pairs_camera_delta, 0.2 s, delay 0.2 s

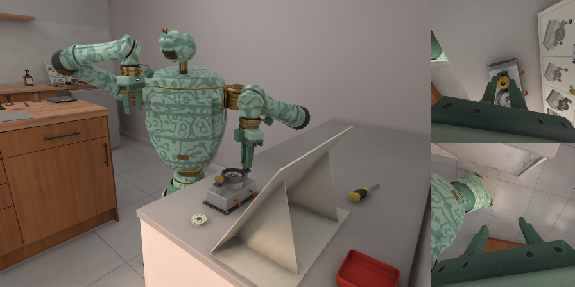R -301 -128 967, -2 94 33, -25 31 -91, 65. L 102 62 873, -4 95 32, 35 32 -88, 25. Base. Camera 447, 2 -95 -32

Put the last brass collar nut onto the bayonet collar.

R: position x=+1 y=+0 z=+0 rotation rx=+0.0 ry=+0.0 rz=+0.1 | L: position x=+1 y=+1 z=+2 rotation rx=+0.0 ry=+1.0 rz=+0.4 grip=+15 | base forward=+0 left=+0 turn_left=+0.0
